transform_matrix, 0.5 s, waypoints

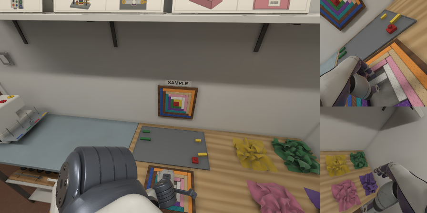R 595 35 522, 0 0 -100, 100 0 0, 96, tips 15 -12 123, 21 106 124, 4 106 125, -13 107 122, -28 104 102. L 300 328 27, 3 3 -100, -62 -79 -4, 5, tips 15 -34 124, 16 -62 125, 7 -45 62, -10 -42 56, -22 -42 51. Base. Camera 95 75 739, 42 70 -58, 86 -52 0
right matrix: 0.000 1.000 0.000 0.595 1.000 0.000 0.000 0.035 0.000 0.000 -1.000 0.522; gripper: 0.096; thumb: 0.015 -0.012 0.123; index: 0.021 0.106 0.124; middle: 0.004 0.106 0.125; ring: -0.013 0.107 0.122; little: -0.028 0.104 0.102
left matrix: 0.787 -0.616 0.030 0.300 -0.617 -0.787 0.032 0.328 0.004 -0.044 -0.999 0.027; gripper: 0.005; thumb: 0.015 -0.034 0.124; index: 0.016 -0.062 0.125; middle: 0.007 -0.045 0.062; ring: -0.010 -0.042 0.056; little: -0.022 -0.042 0.051
base: 0.000 0.000 0.000

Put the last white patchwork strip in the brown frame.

left matrix: 0.787 -0.616 0.030 0.300 -0.617 -0.786 0.032 0.328 0.004 -0.044 -0.999 0.027; gripper: 0.010; thumb: 0.015 -0.031 0.124; index: 0.016 -0.066 0.125; ring: -0.010 -0.041 0.056; little: -0.021 -0.042 0.051
